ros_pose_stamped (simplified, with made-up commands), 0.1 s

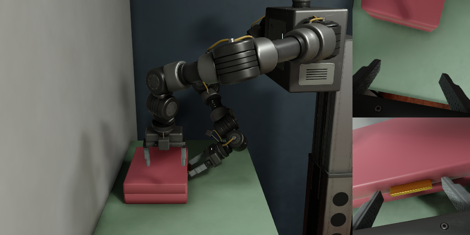R 446 -10 62, 84 -6 -53, -7 -100 0, 100. L 551 287 221, -1 -26 -97, -100 7 0, 100. Camera 546 1438 723, -3 -95 -30, -100 4 -2
right_pose: {position: {x: 0.4457, y: -0.0097, z: 0.0625}, orientation: {x: 0.874, y: -0.032, z: 0.484, w: 0.016}}
right_gripper: {position: 0.0998}
left_pose: {position: {x: 0.5508, y: 0.2874, z: 0.2214}, orientation: {x: 0.677, y: -0.724, z: 0.089, w: 0.093}}
left_gripper: {position: 0.1003}

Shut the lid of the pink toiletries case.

right_pose: {position: {x: 0.4362, y: -0.0102, z: 0.0697}, orientation: {x: 0.875, y: -0.033, z: 0.482, w: 0.015}}
left_pose: {position: {x: 0.5507, y: 0.2873, z: 0.2215}, orientation: {x: 0.678, y: -0.724, z: 0.088, w: 0.093}}
